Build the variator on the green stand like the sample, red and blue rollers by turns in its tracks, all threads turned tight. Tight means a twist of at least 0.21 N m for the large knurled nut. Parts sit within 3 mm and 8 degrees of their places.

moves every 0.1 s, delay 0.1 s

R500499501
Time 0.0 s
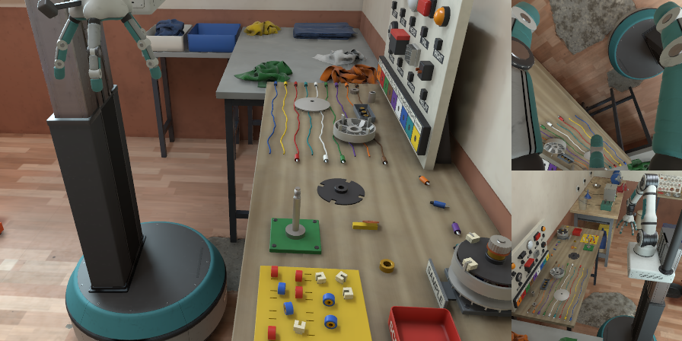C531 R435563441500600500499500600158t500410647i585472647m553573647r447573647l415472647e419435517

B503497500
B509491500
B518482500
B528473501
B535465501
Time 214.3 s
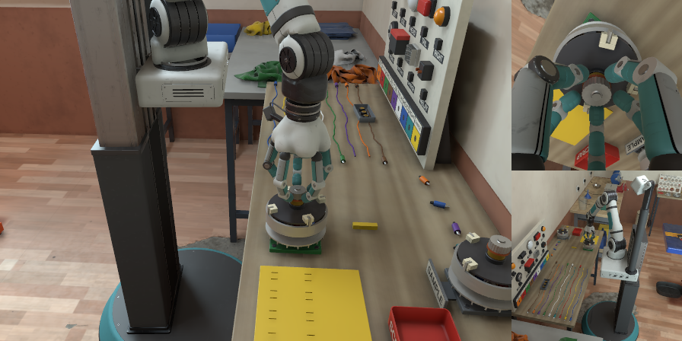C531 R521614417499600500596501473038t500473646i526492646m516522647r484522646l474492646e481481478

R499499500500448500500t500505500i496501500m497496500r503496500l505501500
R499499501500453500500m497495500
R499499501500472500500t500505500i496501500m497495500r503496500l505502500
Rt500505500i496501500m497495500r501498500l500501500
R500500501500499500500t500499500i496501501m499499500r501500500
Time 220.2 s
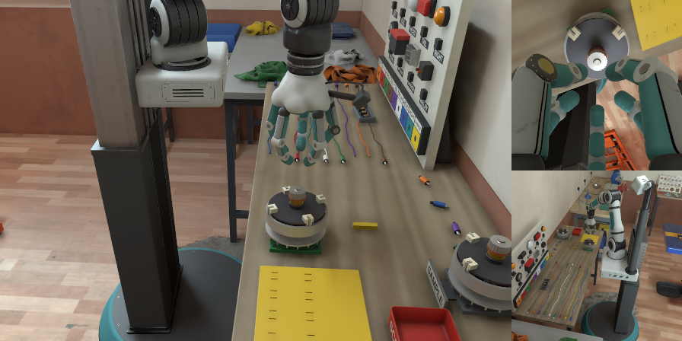C531 R521594417499600500401499485042t500471646i527491647m517523646r483524647l473491647e474475488

done
